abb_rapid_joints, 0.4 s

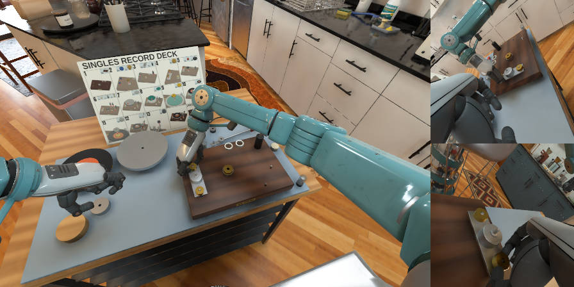R joints 68 15 -65 62 95 -87 -86, 485 -58 62, -1 0 -100, -57 82 1, 11, tips 17 28 107, 18 64 108, 7 44 74. L joints 51 55 -45 131 75 -72 -2, 387 151 173, 1 0 -100, -42 91 0, 19, tips 17 -23 106, 17 -70 108, 6 -44 74. Torso joints 308. Base. Head -18 49. Camera 143 -24 561, 63 -20 -75, -30 -95 0
T_ROB_R: MoveAbsJ [67.8,15.5,-64.9,61.8,95.0,-87.1,-85.9], vmax, fine, tool0;
T_ROB_R: g_MoveTo 10.5;
T_ROB_R: Set_thumb [17.4,28.4,106.6];
T_ROB_R: Set_index [17.7,64.2,107.9];
T_ROB_R: Set_middle [6.7,43.7,73.9];
T_ROB_L: MoveAbsJ [51.2,55.0,-44.8,131.0,74.9,-72.3,-2.2], vmax, fine, tool0;
T_ROB_L: g_MoveTo 18.8;
T_ROB_L: Set_thumb [16.9,-23.3,106.5];
T_ROB_L: Set_index [16.9,-70.4,107.9];
T_ROB_L: Set_middle [6.4,-43.7,74.0];
Set_torso [308.1];
Set_base [0.0,0.0,0.0];
Set_head [-17.8,48.6];

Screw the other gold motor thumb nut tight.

T_ROB_R: MoveAbsJ [65.1,19.5,-63.1,69.5,92.3,-80.9,-73.9], vmax, fine, tool0;
T_ROB_R: g_MoveTo 0.0;
T_ROB_R: Set_thumb [18.5,37.5,101.9];
T_ROB_R: Set_index [19.6,53.7,103.1];
T_ROB_R: Set_middle [6.6,43.8,71.2];
T_ROB_L: Set_thumb [16.8,-23.3,106.5];
T_ROB_L: Set_index [16.9,-70.5,107.9];
T_ROB_L: Set_middle [6.4,-43.7,74.1];
